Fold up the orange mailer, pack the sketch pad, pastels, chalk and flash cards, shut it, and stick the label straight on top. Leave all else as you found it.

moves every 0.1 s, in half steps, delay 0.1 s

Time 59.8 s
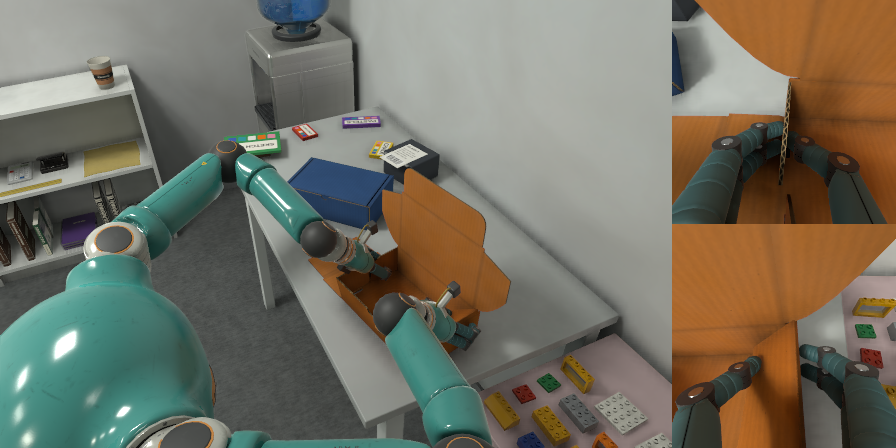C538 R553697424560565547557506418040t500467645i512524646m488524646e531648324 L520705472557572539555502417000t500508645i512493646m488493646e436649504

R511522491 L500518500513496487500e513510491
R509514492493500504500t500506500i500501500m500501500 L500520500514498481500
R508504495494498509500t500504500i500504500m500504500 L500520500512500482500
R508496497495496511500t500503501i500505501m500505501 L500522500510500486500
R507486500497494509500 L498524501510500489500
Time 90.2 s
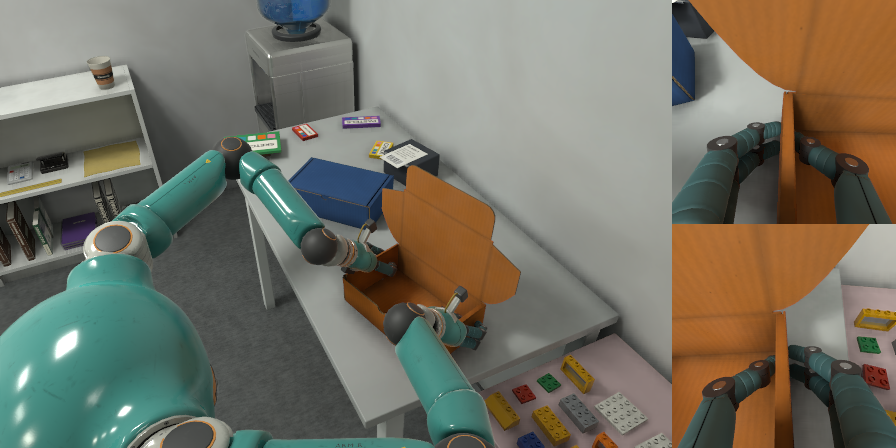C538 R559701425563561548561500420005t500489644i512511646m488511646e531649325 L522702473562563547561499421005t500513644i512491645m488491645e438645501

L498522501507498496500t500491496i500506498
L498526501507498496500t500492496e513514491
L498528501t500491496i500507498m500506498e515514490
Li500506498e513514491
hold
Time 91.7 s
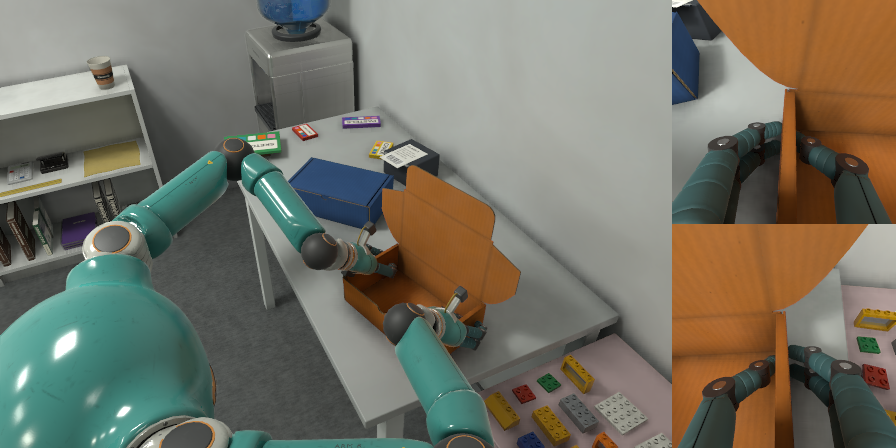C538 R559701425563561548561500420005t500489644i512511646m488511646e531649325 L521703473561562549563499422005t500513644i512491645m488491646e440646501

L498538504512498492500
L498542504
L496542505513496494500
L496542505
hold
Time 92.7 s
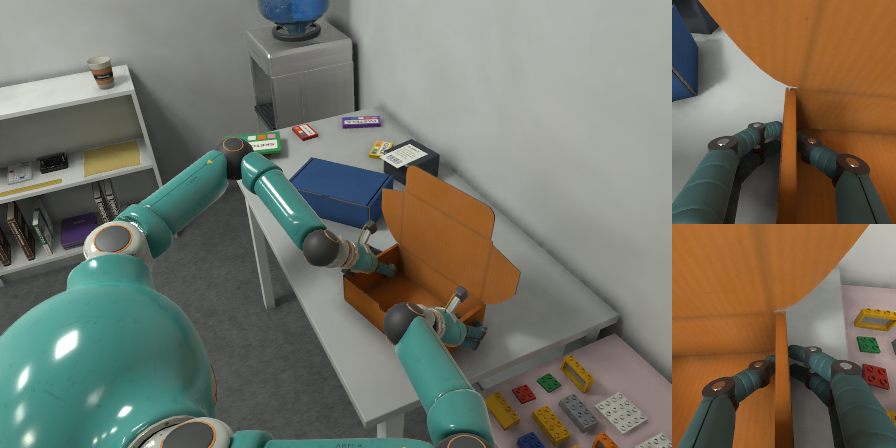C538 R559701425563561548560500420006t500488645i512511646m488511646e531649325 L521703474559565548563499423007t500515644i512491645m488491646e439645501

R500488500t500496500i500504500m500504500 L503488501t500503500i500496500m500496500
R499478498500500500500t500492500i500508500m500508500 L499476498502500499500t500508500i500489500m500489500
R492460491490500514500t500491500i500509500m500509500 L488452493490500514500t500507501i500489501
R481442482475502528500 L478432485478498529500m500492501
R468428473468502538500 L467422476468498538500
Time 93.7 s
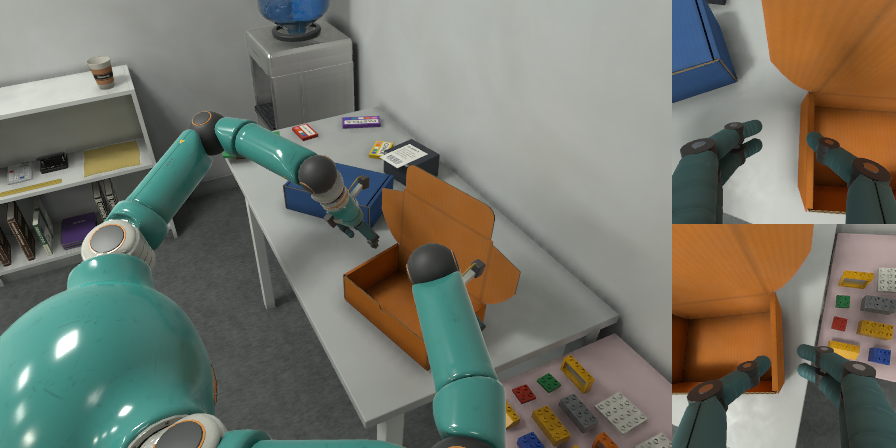C538 R546677406526589537561515422029t500476645i512522646m488522646e526632314 L506682477536589529563500423056t500537646i512465647m488465647e428631504

R461458389522496541500 L442498591t500526500i500475500m500472500
R462458388522496541500 L441500592t500525500i500474500m500474500
R462458388525496541500 L440500590t500517499m500483499
R462460388525496541500 L441498589t500509499
R462460388522496541500 L441498589t500504499
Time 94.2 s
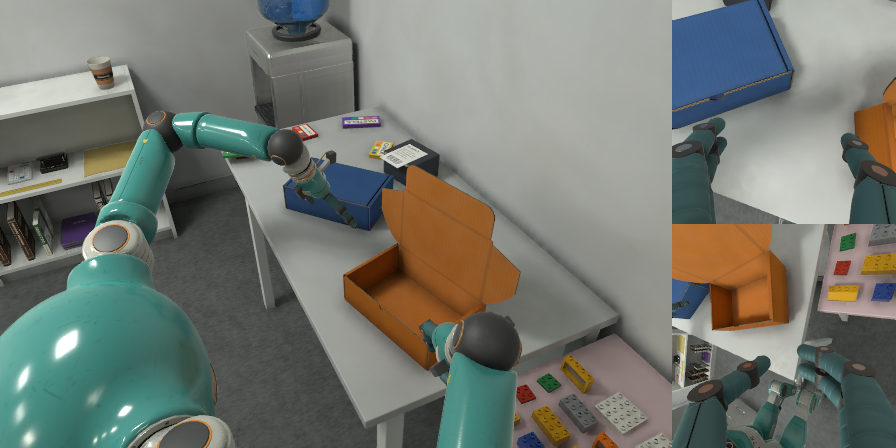C538 R534665376492582557551553432029t500476645i512522646m488522646e509633280 L490682502536589529563500423126t500574646i512427647m488427647e401633512

R464458390522496541500 L442498591t500501500
R462460388522494541500e425502448 L442498591
R464462394521494539500e435506459 L443498585
R477476432514498524500e460508476 L463498553
R492494474504500509500e487506492 L486500519
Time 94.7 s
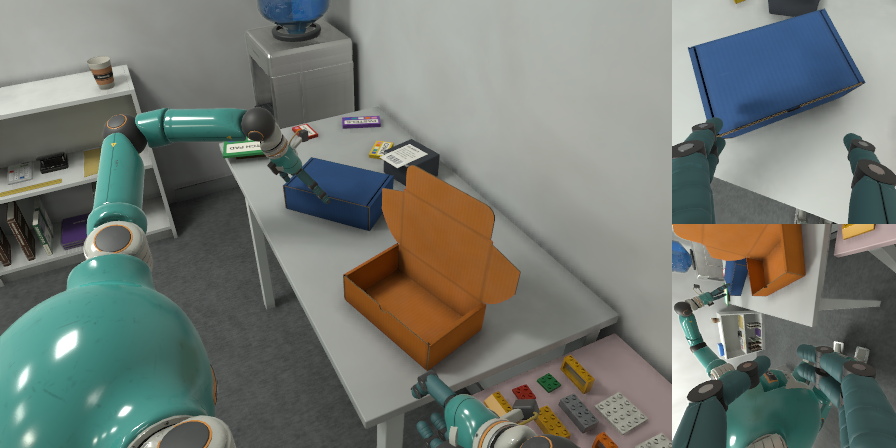C538 R523653348464560571531580449029t500476645i512522646m488522646e487633263 L474681526536589529563500423126t500575645i512426647m488426647e379634511

Re500500500
L503502501
hold
hold
hold
R501502497 L501500497
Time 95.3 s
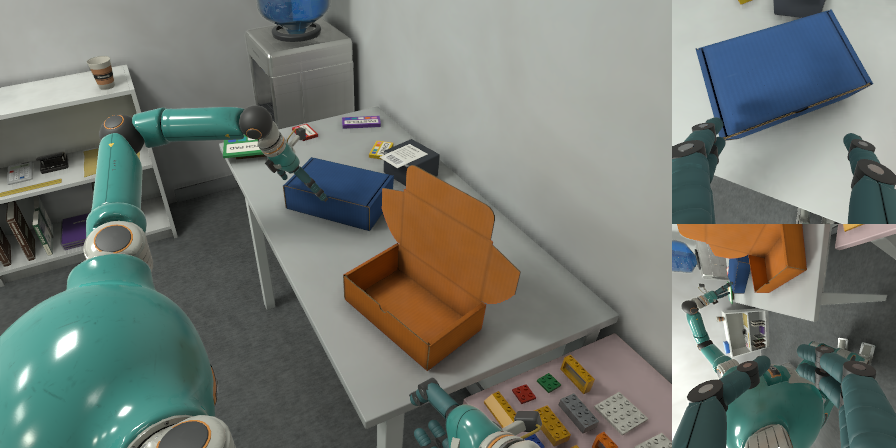C538 R523653347462559572529581449029t500476645i512522646m488522646e485633262 L474681527535589529563500423126t500575645i512426647m488426647e378634511

L501498497
hold
hold
hold
B502501501
B507506504
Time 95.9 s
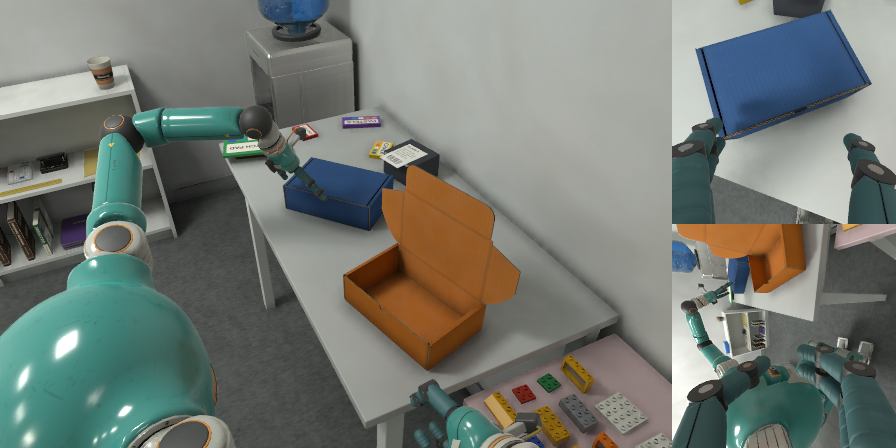C538 R523653347462559571529581449029t500476645i512522646m488522646e485633262 L474680526535589529563500423126t500575645i512426647m488426647e378634511

B516513510
R502500506498500501500 B524520515
L502506506 B531526519
B536531522
B539533525
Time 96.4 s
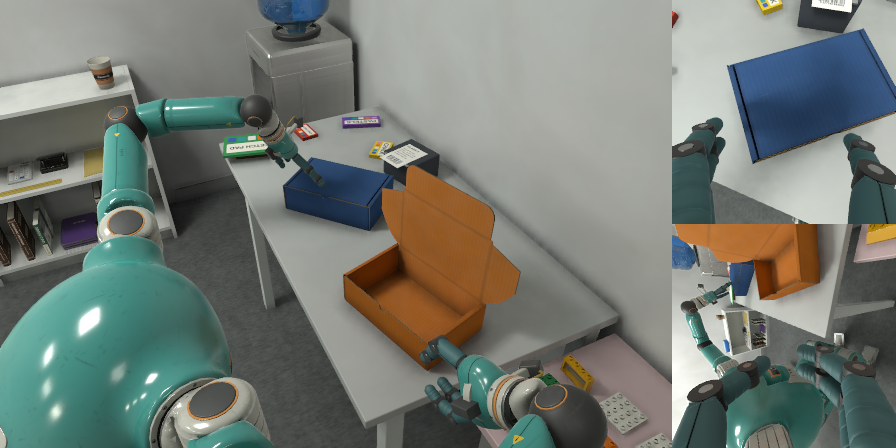C538 R529653367459559569532581450029t500476645i512522646m488522646e495633278 L471680544534589531567500426126t500575645i512426647m488426647e377634521

B540534525
B539533524
R499500498 B535530522
B530526520
B524520516
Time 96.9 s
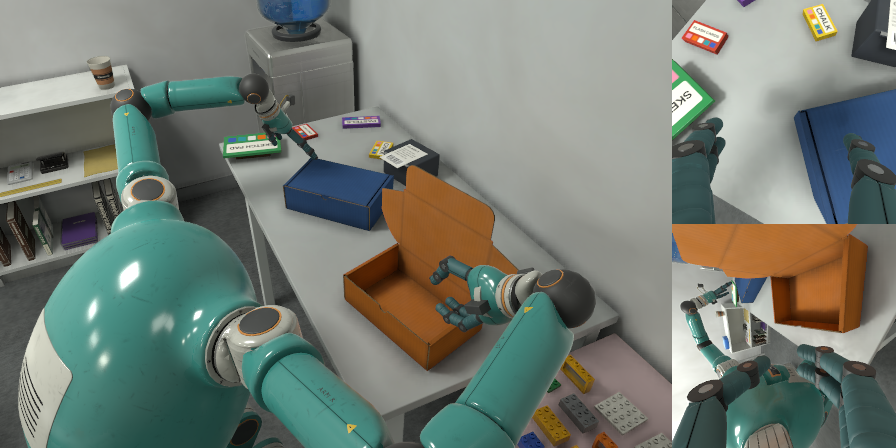C538 R538653405452559565536581453029t500476645i512522646m488522646e512633313 L464681576531589534574500432126t500575645i512426647m488426647e372634545

B517513511
B508506505
R499500496
hold
hold
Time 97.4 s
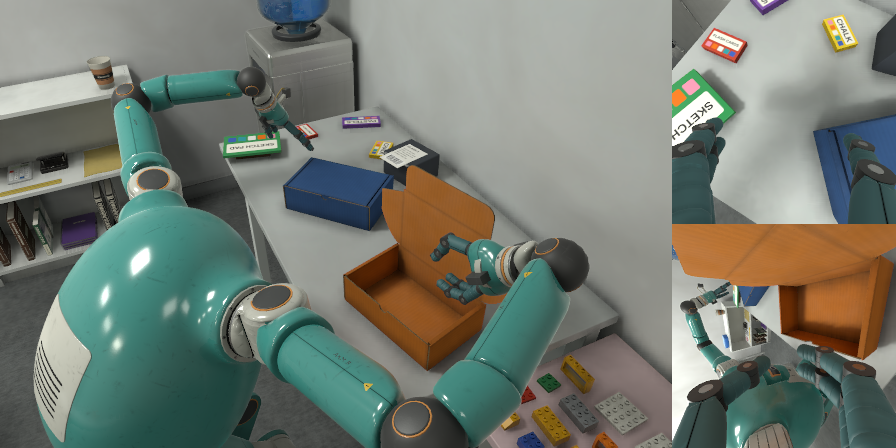C538 R540653416451559564537581454029t500476645i512522646m488522646e518633327 L461681585530589534576500434126t500575645i512426647m488426647e370634553

hold
hold
hold
R501496502 L466498536493520512500
R503494505499498503500 L434498574488540525500
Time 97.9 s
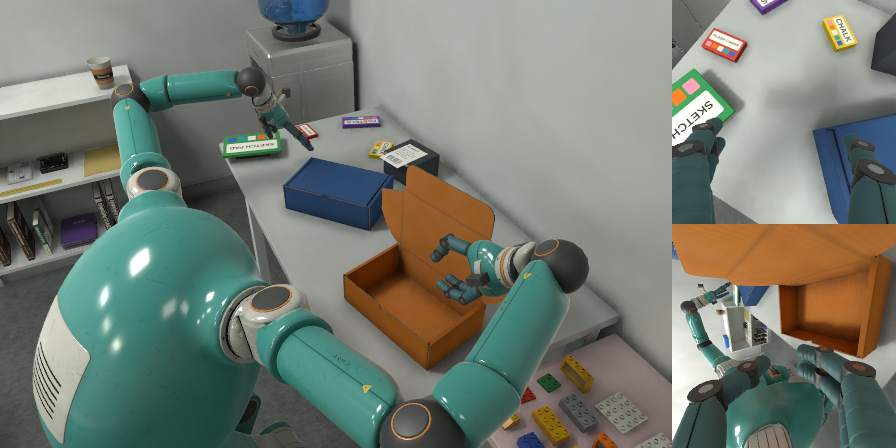C538 R540653416451559564537581454029t500476645i512522646m488522646e518633326 L461681585529590533574501433126t500575645i512426647m488426647e370634553

R502494506 L421498590487546528500
L421500588487548528500
L423498584485548529500
L425498585488546529500
L431500581489542527500
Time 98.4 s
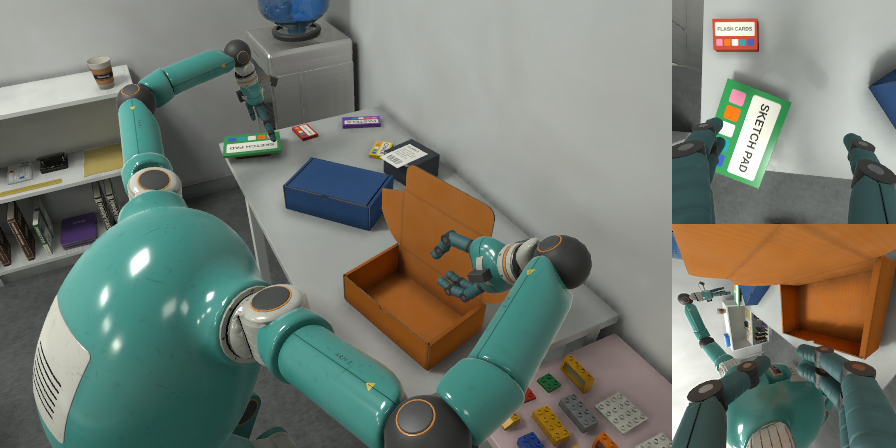C538 R541652417449559563537581454029t500476645i512522646m488522646e519633327 L439680609514599510538504407126t500575645i512426647m488426647e372635555

L437500572490540525500e574502518
L453498552493530519500
L476496525498514511500
L493500507501504504500
hold
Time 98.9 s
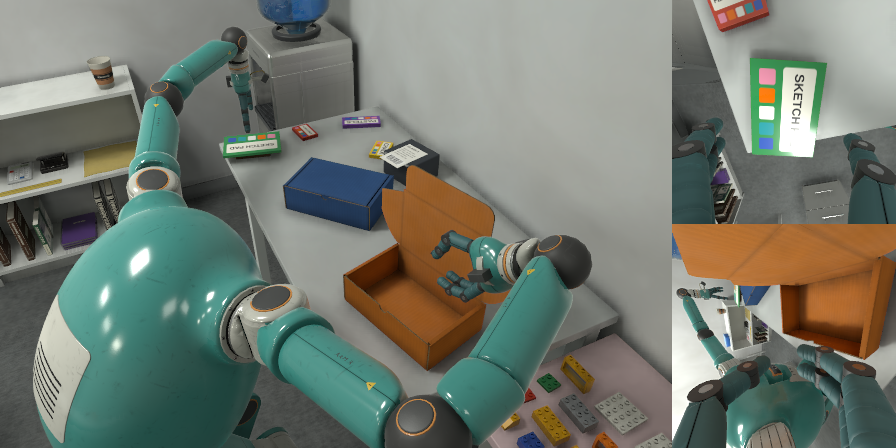C538 R541652417449559563537581454029t500476645i512522646m488522646e519633327 L427680622500600500512500401126t500575645i512426647m488426647e388636559

hold
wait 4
Lt500501499i500499499m500498499
Lt500508496i500492496m500491496
Lt500517489i500482490m500482490
Lt500523483i500476485m500476485
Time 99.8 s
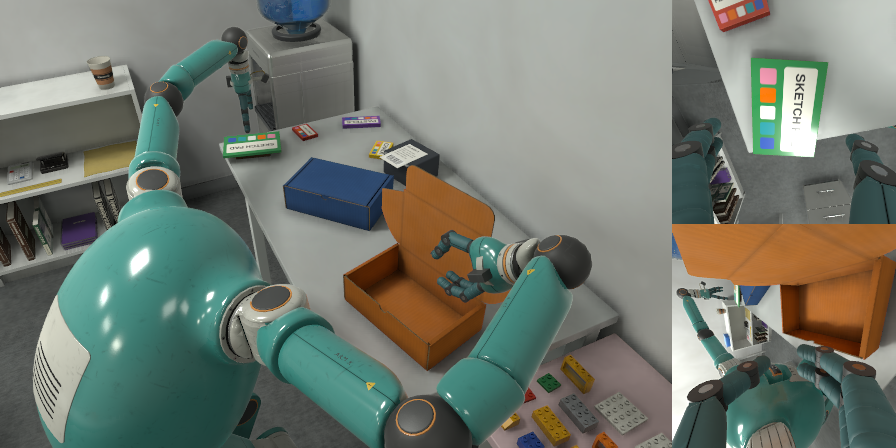C538 R541652417449559563537581454029t500476645i512522646m488522646e519633327 L427680622500600501512501401126t500580643i512422645m488421645e388636559

Lt500520484i500479486m500479486
Lt500512489i500487490m500487490
Lt500505495
hold
hold
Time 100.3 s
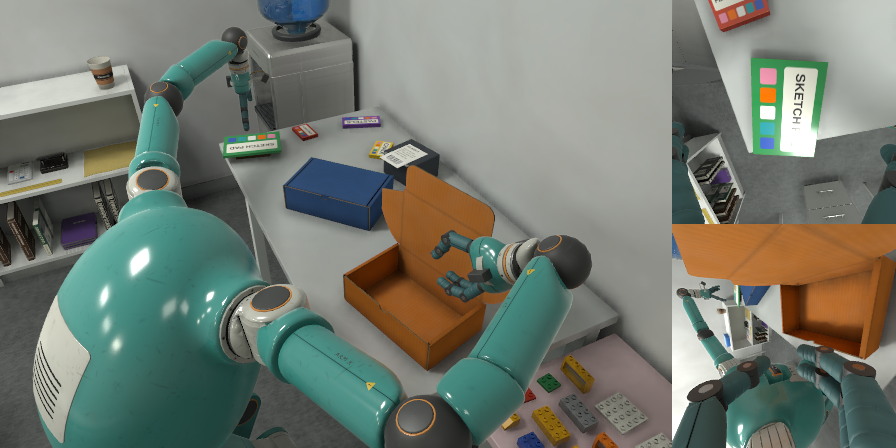C538 R541652417449559563537581454029t500476645i512522646m488522646e519633327 L427680622500600501512501401126t500602626i512398629m488398629e388636559

L502522499t500492507i500508505m500508505
L502542499t500488510i500513508m500513508
L501550497t500488510i500513508m500513508
L501548497t500488509i500511507m500512508
L499548498t500491507m500506504
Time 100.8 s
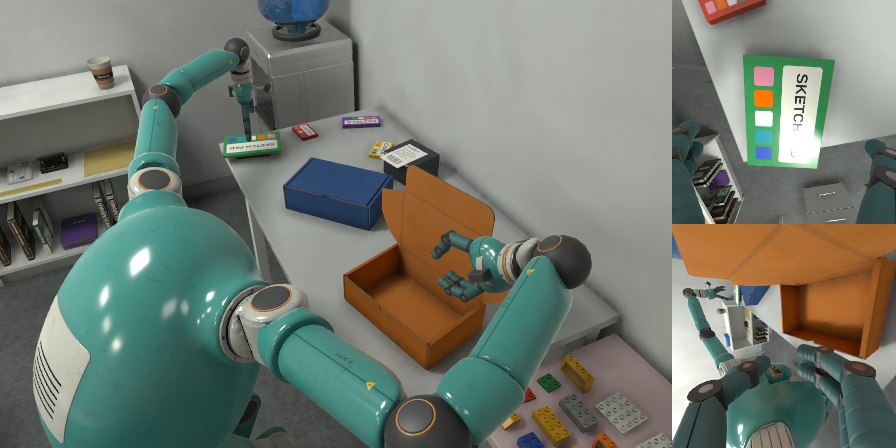C538 R541652417449559563537581454029t500476645i512522646m488522646e519633327 L427689622500600501512501401126t500591635i512410637m488410636e386638559

L502548499t500496504i500505504m500505504
L502550499500502500500t500495503i500505503m500505503
L500546500t500493503i500505503m500505503
L500534500t500494503i500506503m500506503
L500522500i500504503m500504503
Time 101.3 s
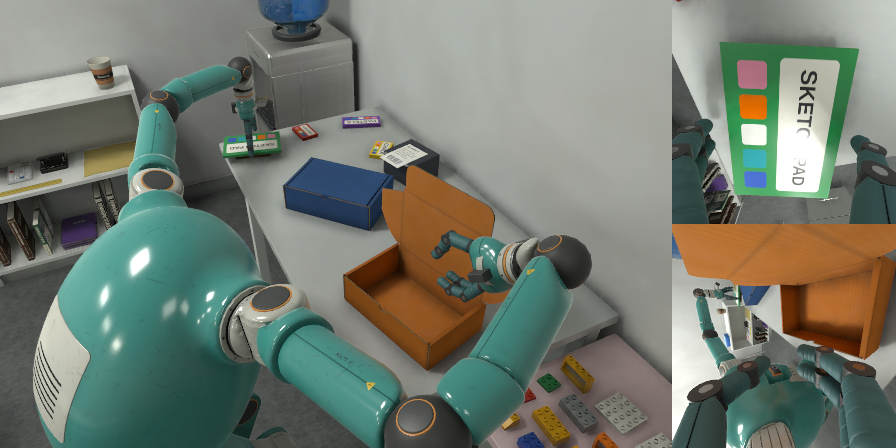C538 R541652417449559563537581454029t500476645i512522646m488522646e519633327 L427702621500600500511500401126t500580642i512419642m488419642e384642559

L500512500t500502500i500501501m500501501
Lt500499500i500502501m500502501
Li500502501m500502501
Lt500496502i500504502m500504502
Li500502502m500503502
Lt500490502i500510502m500510502
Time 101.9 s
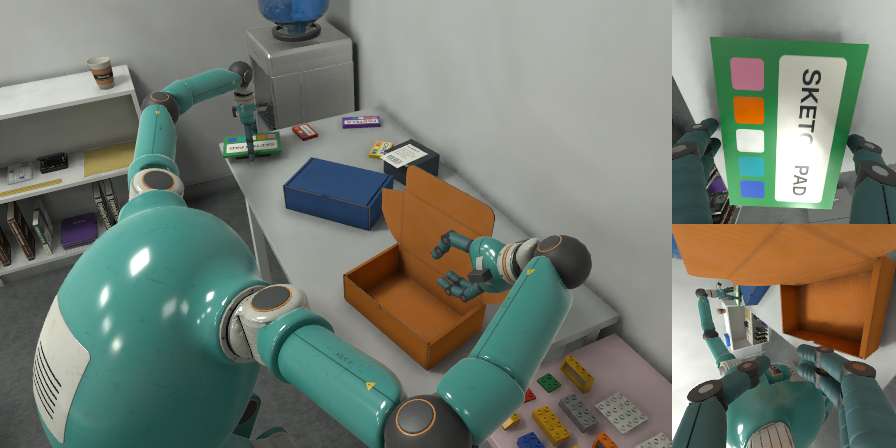C538 R541652417449559563537581454029t500476645i512522646m488522646e519633327 L427704621500600500511500401126t500577644i512423645m488423645e384643559

Lt500489501i500512501m500512501
Li500512500m500511500
Lt500500501i500500501m500501501
Lt500492504i500503503m500504503
Lt500485505i500509504m500509504
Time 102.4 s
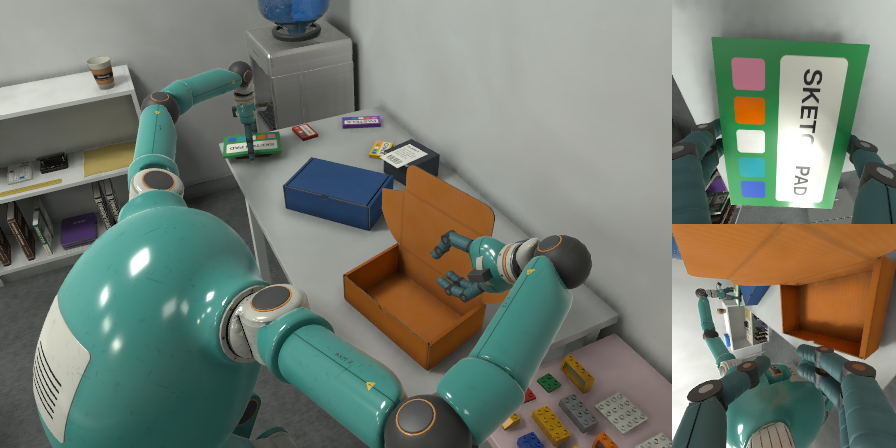C538 R541652417449559563537581454029t500476645i512522646m488522646e519633327 L427704621500600500511500401123t500571645i512432646m488432646e384643559

Lt500483504i500513503m500512503
Lt500483504i500513503m500513503
Lm500513503
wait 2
L500448500
L502396496500498500500
L508386480498492501500
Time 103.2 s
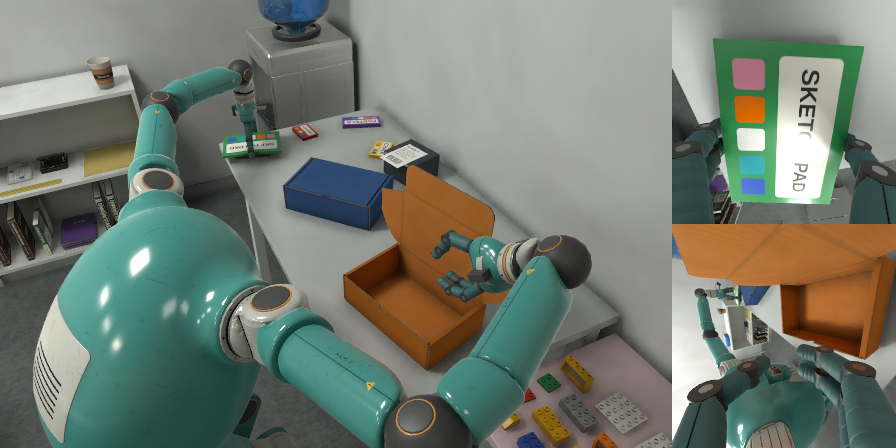C538 R541652417449559563537581454029t500476645i512522646m488522646e519633327 L427700621500600500511500401121t500570646i512432647m488432647e384642559

L520404458495484503500
L535440429491474504500
L547472404486464504500e486482493
L551488392484460505500
L553490388484458505500
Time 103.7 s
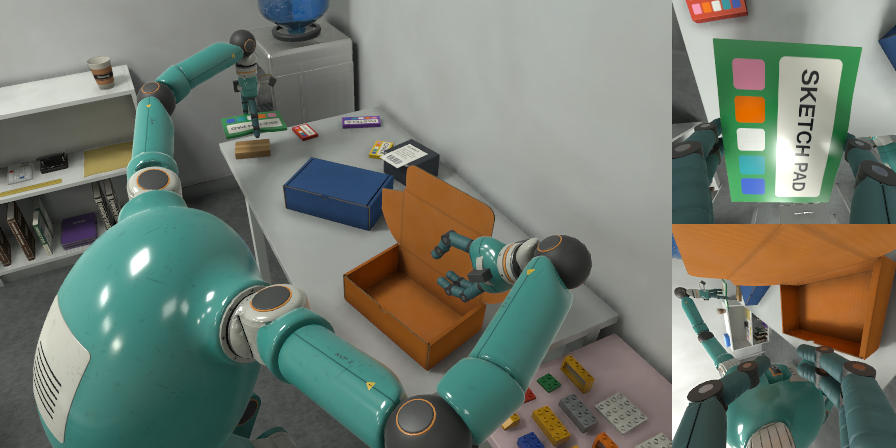C538 R541652417449559563537581454029t500476645i512522646m488522646e519633327 L434679606498600494531495405121t500570646i512432647m488432647e383635558

L553492388484458505500
L552492389484458505500
L552490389482458505500
L552490387482456505500
L553492388482454505500e512490500
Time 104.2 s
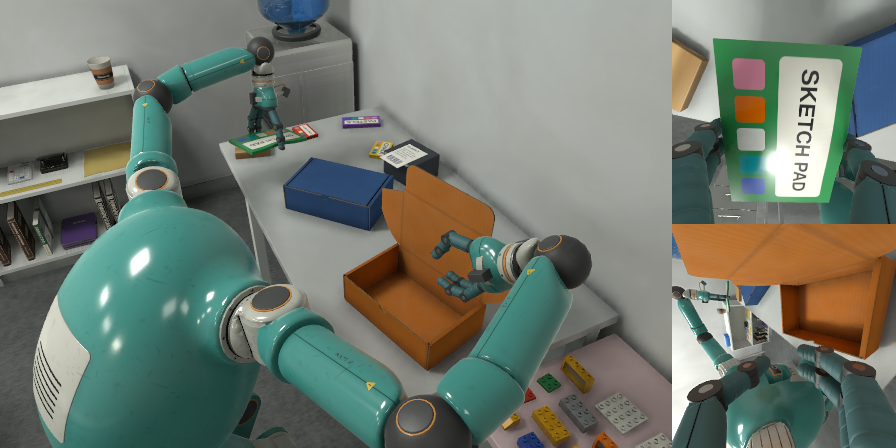C538 R541652417449559563537581454029t500476645i512522646m488522646e519633327 L448676576497598480565487425121t500570646i512432647m488432647e383634557

L553494388482452505500
L553496388480450506500
L552496389480448506500
L552496389480448506500
L552496387480448506500
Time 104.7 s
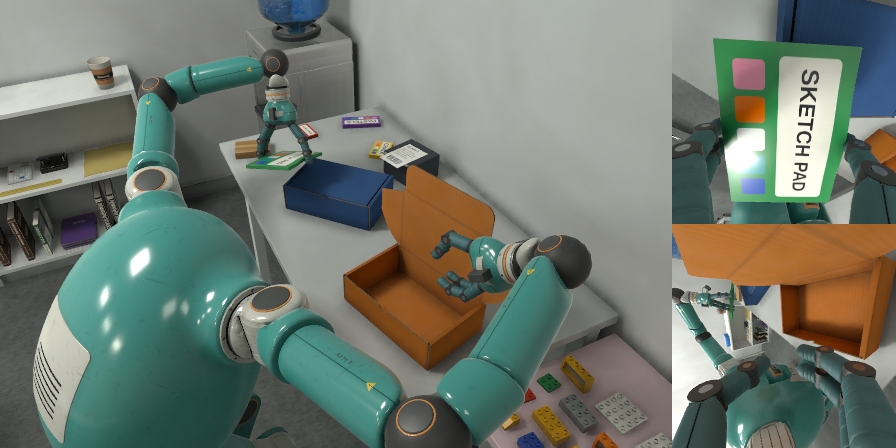C538 R541652417449559563537581454029t500476645i512522646m488522646e519633327 L464674542505593464594483470121t500570646i512432647m488432647e387632558

L553494388480448506500e522490500
L553494388480448506500e526488500
L551494388480448506500e531488499
L551496388480448506500e539488498
L553496388480450506500e548486497
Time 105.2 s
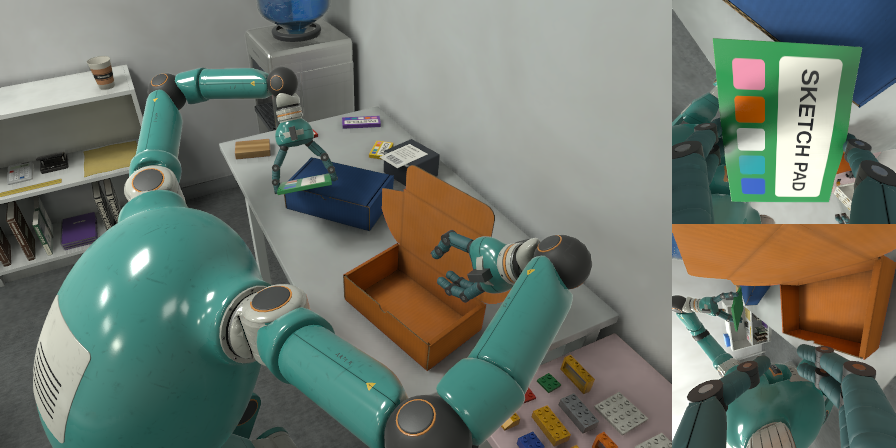C538 R541652417449559563537581454029t500476645i512522646m488522646e519633327 L476673514518588456598488515121t500570646i512432647m488432647e393630558

L556496389482454505500e561482494
L561496393485462503500e577474486
L567496394489472502500
L572498398491482501500
L576498400493488500500
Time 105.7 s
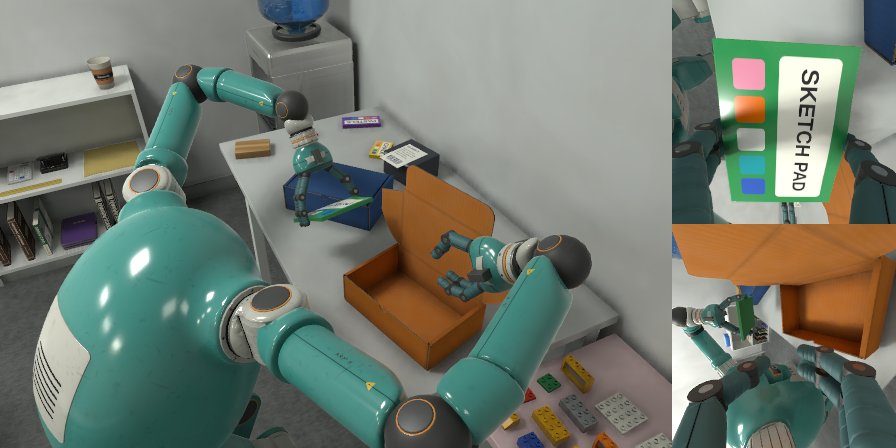C538 R541652417449559563537581454029t500476645i512522646m488522646e519633327 L492672484531583454585497552121t500570646i512432647m488432647e412624554

L577498402496492501500e608472446
L578498403497494499500
L579498402499494498500
L580498404497494499500
L579500405497494499500
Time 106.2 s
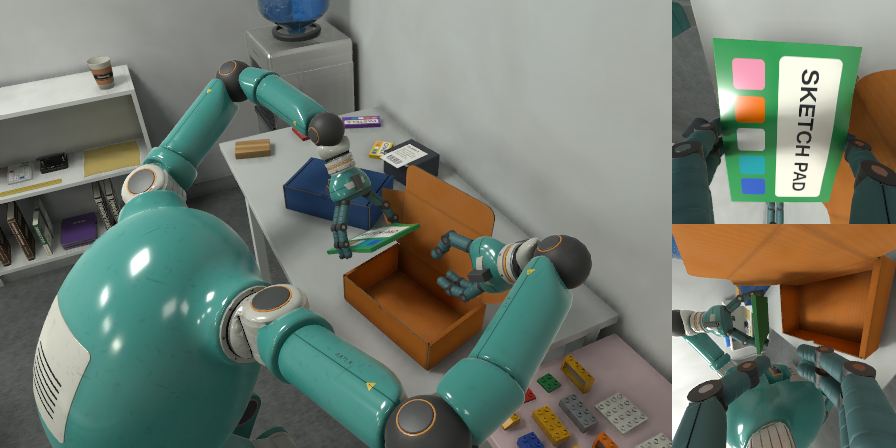C538 R541652417449559563537581454029t500476645i512522646m488522646e519633327 L513671457534582454581500559121t500570646i512432647m488432647e442617539

L573500411497494499500
L545500444
L517498482
R498498501
hold
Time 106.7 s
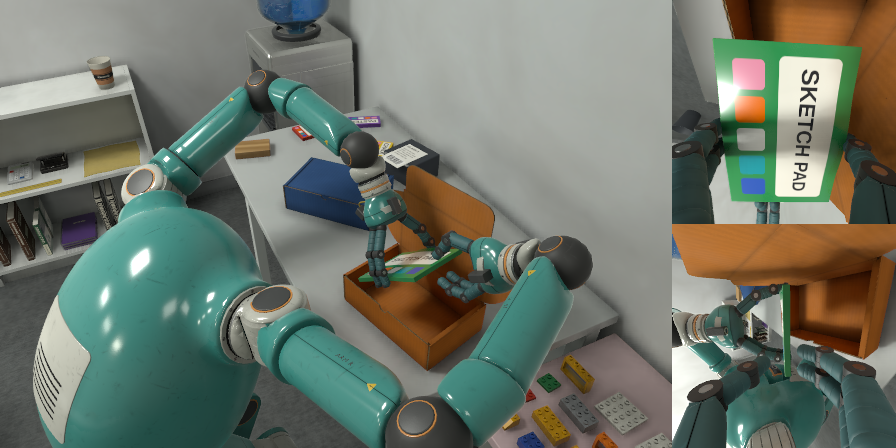C538 R541652417449559563537581454029t500476645i512522646m488522646e519633327 L527672439535581454578501562121t500570646i512432647m488432647e457617523

R498502501t500502500i500498500m500498500 L500500500499500498500
R490516511t500504499i500496499m500497499 L500500500
R479532523t500502500i500497500m500498500
R475534528t500503501i500497501m500497501
R477528530t500504499i500497499m500497499
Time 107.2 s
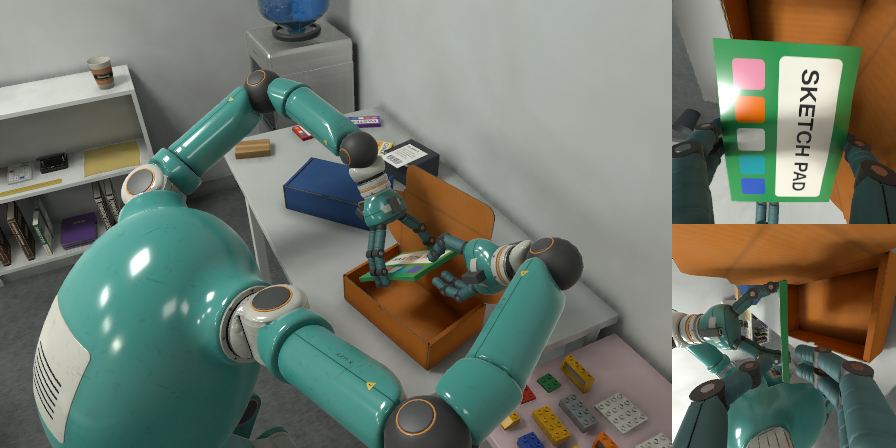C538 R538655419449559563537581454023t500479644i512519646m488520646e519633327 L527671440536581453578501562121t500570646i512432647m488432647e457617524

R480522525t500501500i500498500m500498500
R485516517t500502500m500498500
R491508508t500508497i500493498m500494498
Rt500501501i500498501m500498501
Rt500503499i500497499m500497499
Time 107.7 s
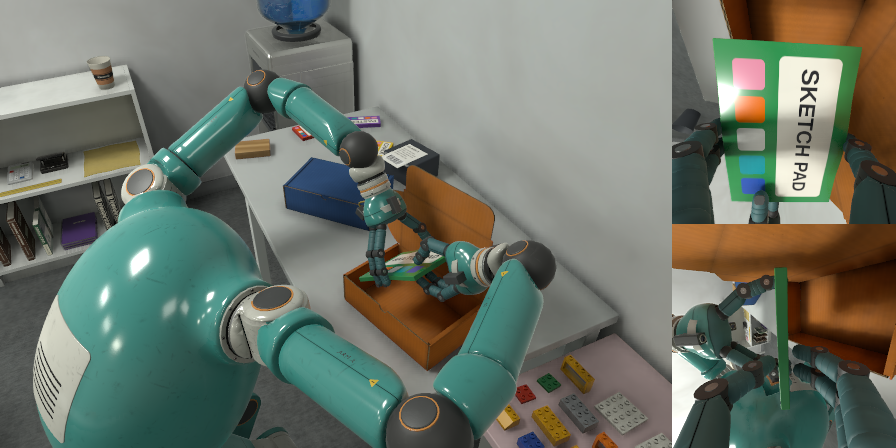C538 R534661425449559563537581454012t500485643i512514645m488515645e519633328 L527671440536581453578501562121t500570646i512432647m488432647e457617524

Rt500509497i500492498m500492498
Rt500502502i500496501m500497501
Rt500497502i500501501
Rt500501500i500498499m500499500
Rt500515493i500488495m500489495
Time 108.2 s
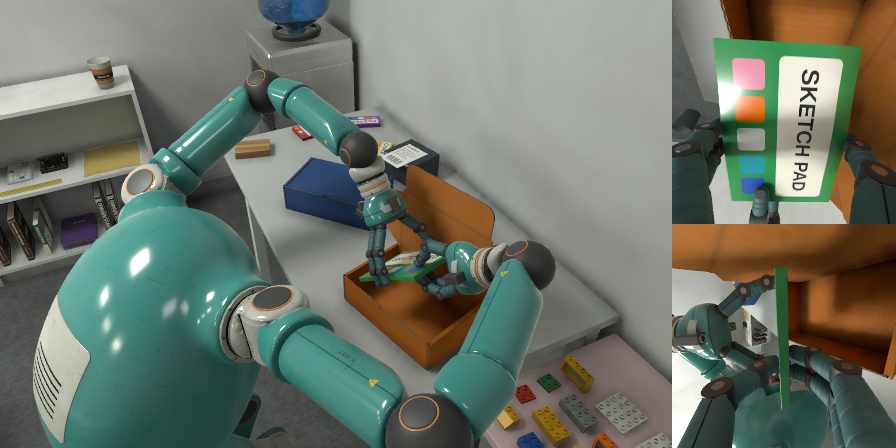C538 R534661425449559563537581454008t500487645i512512647m488512646e519633328 L527671440536581453578501562121t500570646i512432647m488432647e457617524

Rt500524487i500481491m500482491
Rt500523488i500481492m500482492
hold
Rm500484493
Ri500481491
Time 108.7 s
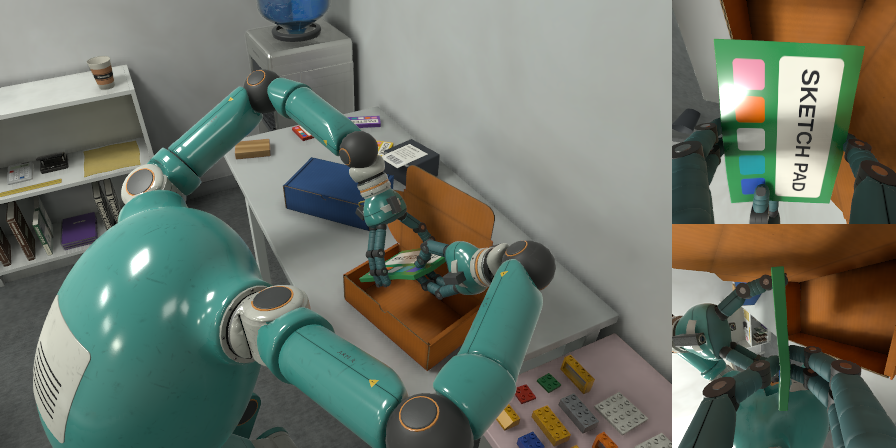C538 R534661425450559563537581454002t500490644i512510646m488509645e519633328 L527671440536581453578501562121t500570646i512432647m488432647e457617524

hold
Lt500488503i500509502m500510502
L501500502t500496501i500503501m500503501
R502500506 L500496507t500501500i500499500m500499500
R508502533 L490478518t500502500i500498500m500498500
R512510559 L478460531502504499500t500503500i500497500m500497500
R503540555 L454476554506520498500t500503500i500496500m500496500e456494546
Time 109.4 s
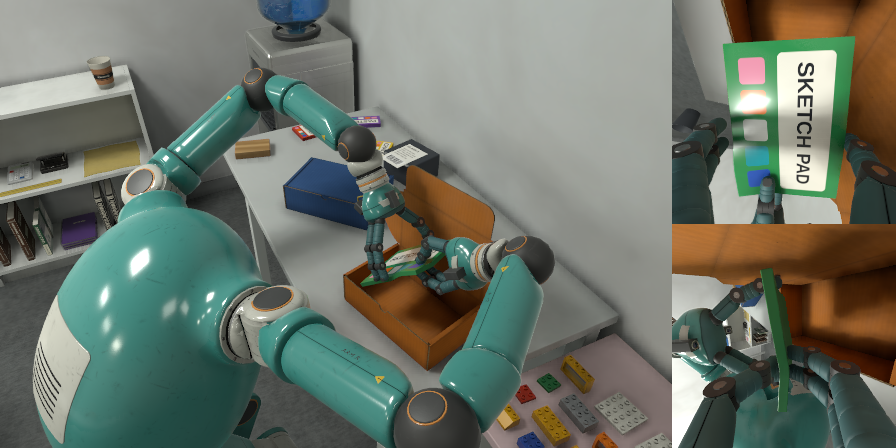C538 R535661430449559563537581454002t500490644i512509645m488509645e522633330 L526668443536581454578500562126t500574645i512429647m488430647e456617525

R490570535 L433500573512536497500t500501500i500496499m500495499e447516566
R484582523 L425514585515544497500t500498501i500497499e444530571
R487576513499502498500 L425516590517544496500i500498499m500498499e440532566
R501564497489500490500 L425518590517544496500e440534558
R512556482478500481500t500516492i500487494m500488495 L425518590517546496500i500499499e436528552
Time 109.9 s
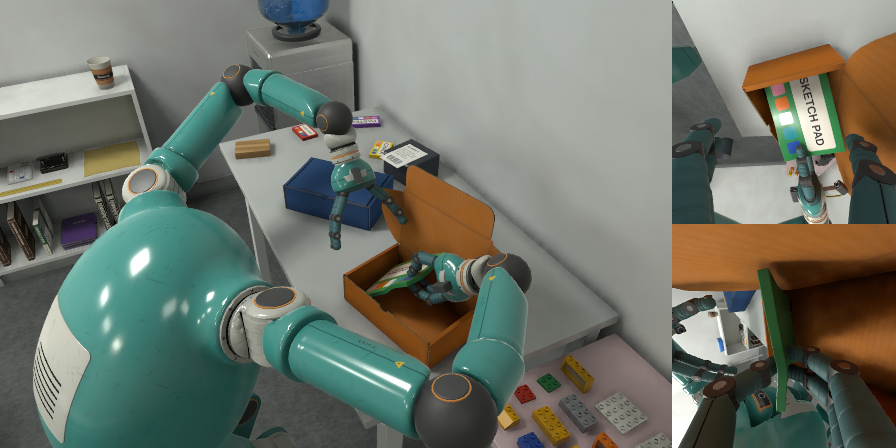C538 R533680437450561562538580453002t500490644i512509645m488509645e528634335 L508669464524585454594491532126t500577645i512424646m488424646e441621541

R517554479473500477500t500506497i500495498m500496498 L427516589515546497500
R512552482471500478500t500499500i500501500m500501500 L427514589515544497500
R503544493471500478500t500497500i500501499m500502499 L428516591517544496500
R495530503474500479500t500499500i500498499m500499499 L427516589517544496500
R494524506474500479500t500499500i500499499m500499499 L427516589517544496500e428510521
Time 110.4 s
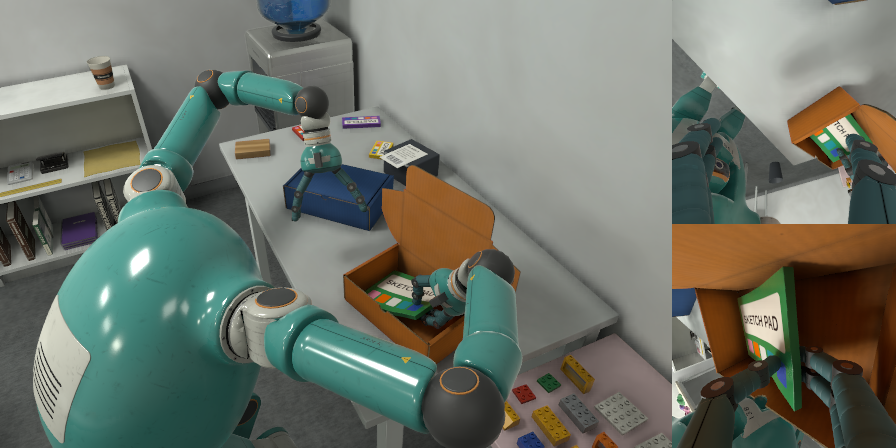C538 R536694433465583544551556435008t500488644i512513646m488513646e531635338 L488673489509591460598485489126t500577645i512424645m488424646e422628554

R496524505475500480500t500495500i500503499m500503499 L427516589517544496500e429508516
R498524504479500483500t500489501i500509499m500508500 L427516586515544497500e428512514
R499522503482498483500i500507499m500506500 L427516586515544497500e427512510
R502520499481498486500t500487501i500511500m500511500 L428514588517544496500e426506503
R502518496481500486500t500489501i500510500m500510500 L427514586517544496500
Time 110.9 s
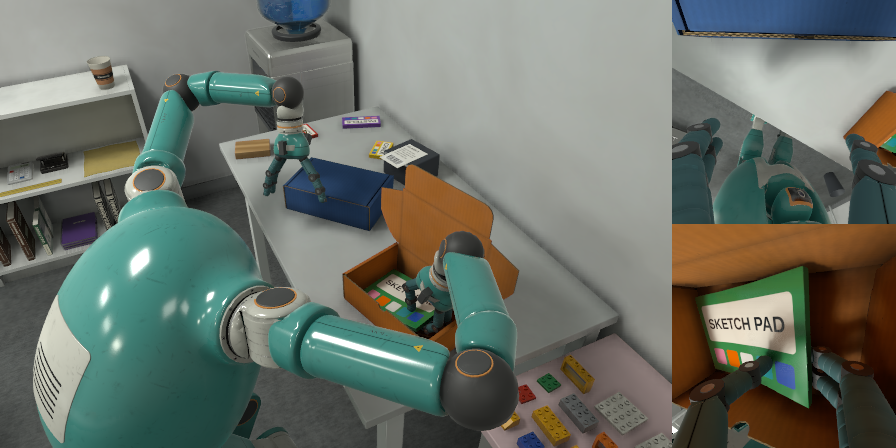C538 R536701434480595525559532426026t500478645i512521646m488520646e537636345 L467677514499596472584486448126t500577645i512424645m488424646e401631558

R503514493479500483500t500488501i500511500m500511500 L426516587517544496500
R504508492475500480500t500490500i500510500m500510500 L431514581515540497500
R504502495475500480500t500493500i500507500 L458508549509524499500
R502500496476500482500t500502499i500499500m500499500e521498543 L487502516504508499500
R503500498485500488500t500516498i500489499m500488499
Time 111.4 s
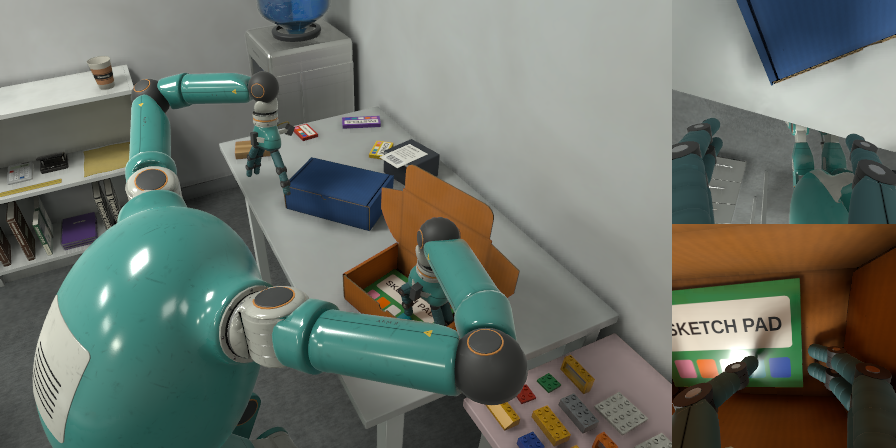C538 R537704432496600505562506422054t500463645i512535646m488534646e542638354 L451680533494599484563491423126t500577645i512424645m488424646e382633557

Rt500503500i500498500m500498500 L502500499500500500500
Rt500502500i500498500m500498500
Rt500498501i500501501
hold
R498494501t500500501
R494456502
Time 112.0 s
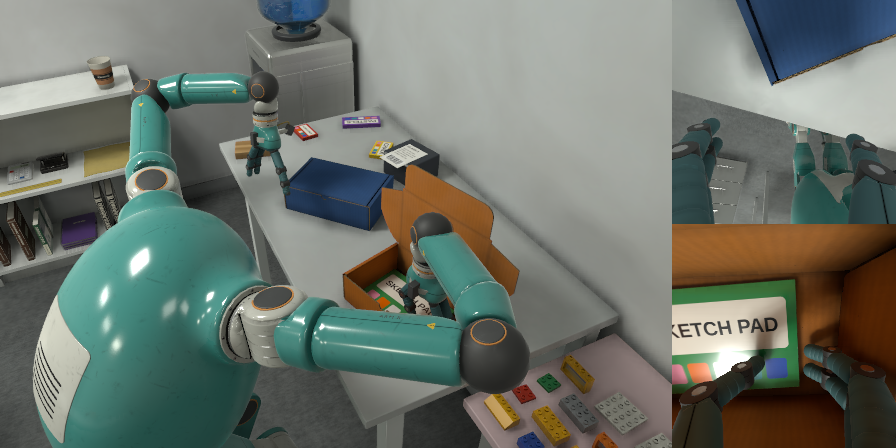C538 R537704432500600500562500422042t500470645i512529646m488529646e544637358 L451680533494599484563491423126t500577645i512424645m488424646e381633557

R489414502
R488396503
R488402503e494468509
R491440501
R497480499
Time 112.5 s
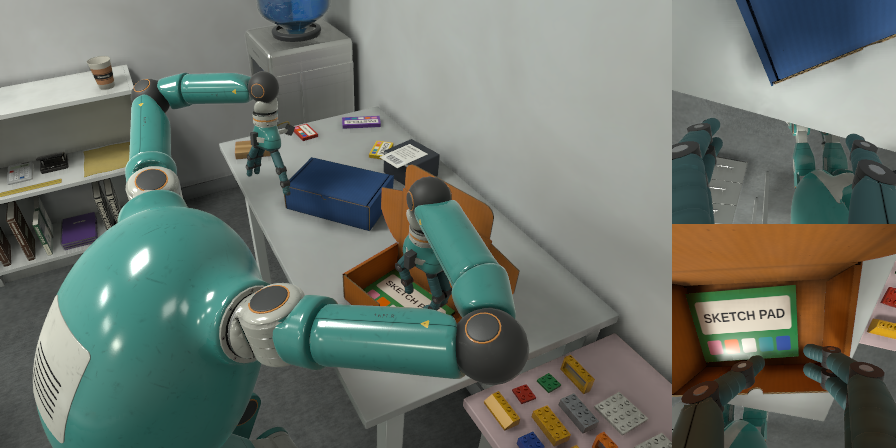C538 R534683432500600501562501422042t500470646i512529647m488529646e543631358 L451680533494599484563491423126t500577645i512424645m488424646e381633557

hold
hold
hold
B500502498
B500505495
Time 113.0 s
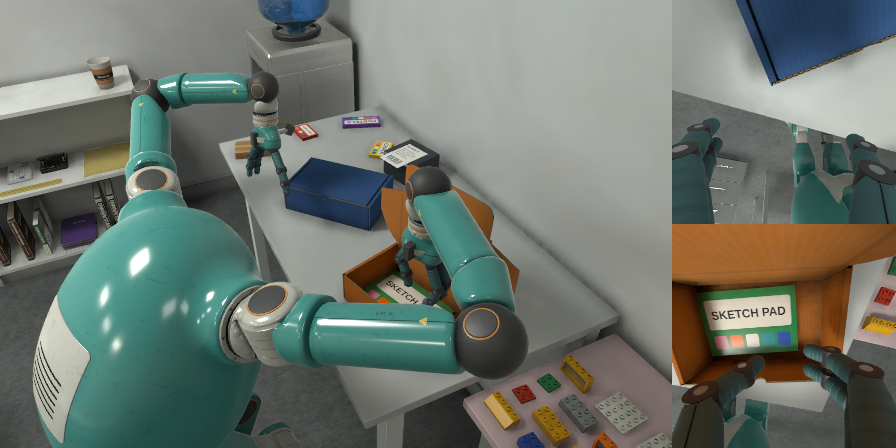C538 R534680432500600500562501422042t500470646i512529647m488529646e542630358 L451680533494599484563491423126t500577645i512424645m488424646e381633557

B500508491
R499500503499500498500 B500512487
B500515484
B500518480
B500521477
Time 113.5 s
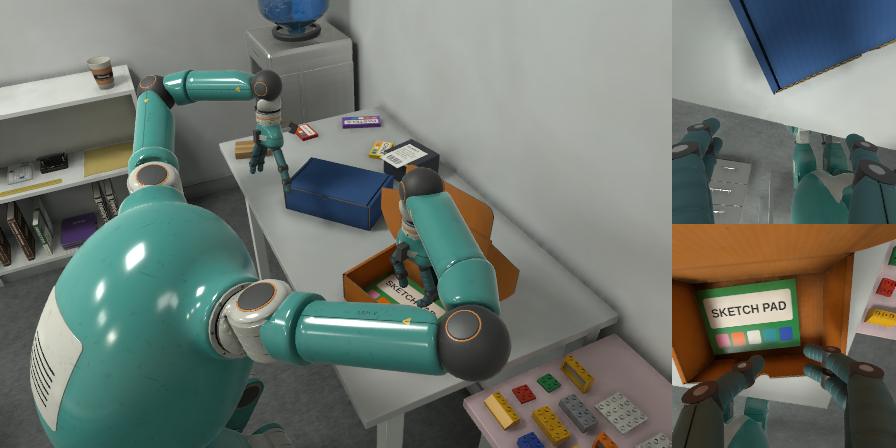C538 R531680432500600500559500419042t500470646i512529647m488529646e537630358 L453680536494599485560491420126t500577645i512424645m488424646e384633562

B500524474
B500527472
B500529469
B501531466
B501533464
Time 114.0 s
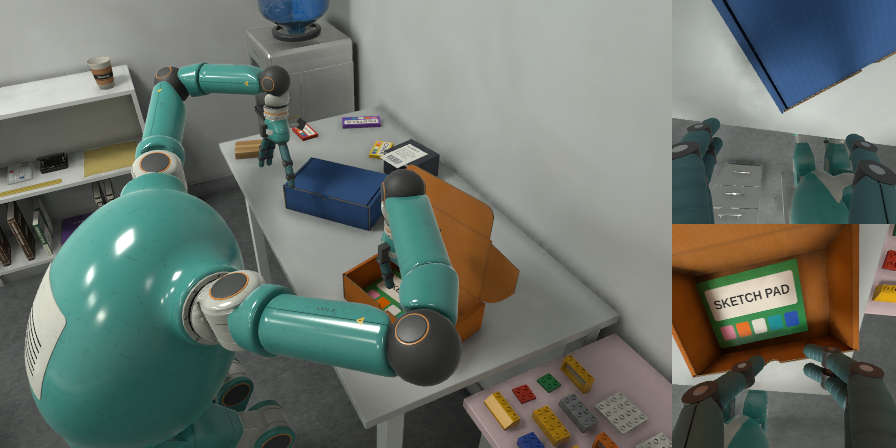C538 R523680431500600500549500413042t500470646i512529647m488529646e522630357 L456680542492599485551491414126t500577645i512424645m488424646e390633575

R500500500 B501535463
B501536462
B501537460
B501538459
B501538459
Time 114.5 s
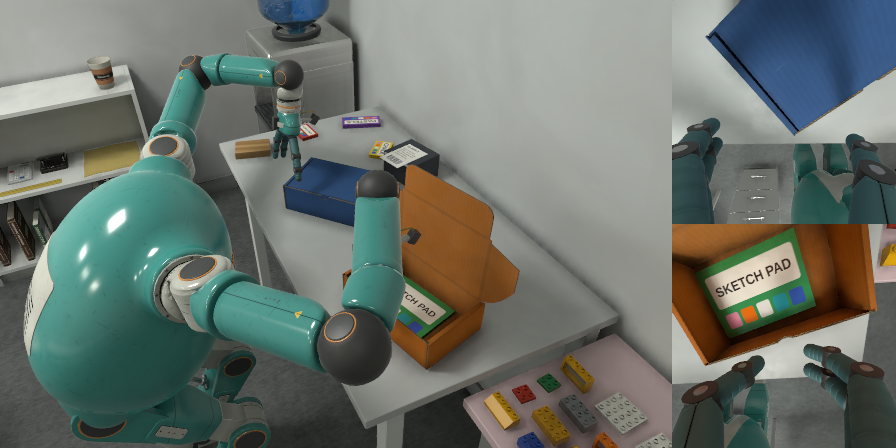C538 R512680431500600500536500407042t500470646i512529647m488529646e500630358 L463680551490599487537491408126t500577645i512424645m488424646e402633593

B501538459
B501538459
B500537460
B500536461
B501535462
